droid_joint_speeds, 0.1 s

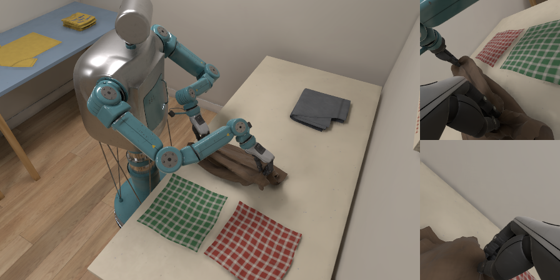R joints 62 18 -56 80 11 -83 65, 648 -155 915, 14 -5 -99, 93 -33 15, 2, tips 14 33 125, 21 50 125, 5 51 126. L joints 56 16 -82 124 20 -92 64, 351 -43 886, 0 -1 -100, -87 50 0, 0, tips 13 -41 124, 22 -50 126, 5 -54 123. Torso joints 308. Base. Camera 631 -954 1852, -18 68 -71, 97 26 0

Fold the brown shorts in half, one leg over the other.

[0.11, -0.08, -0.01, 0.06, -0.05, -0.11, -0.05, 1.00, 0.000, 0.000, 0.000, 0.000, 0.000, 0.000, 0.000, 0.000, 0.000, 0.05, 0.06, 0.11, 0.15, 0.09, -0.13, 0.00, 1.00, 0.000, 0.000, 0.000, 0.000, 0.000, 0.000, 0.000, 0.000, 0.000, 0.000, 0.000, 0.000, 0.00]
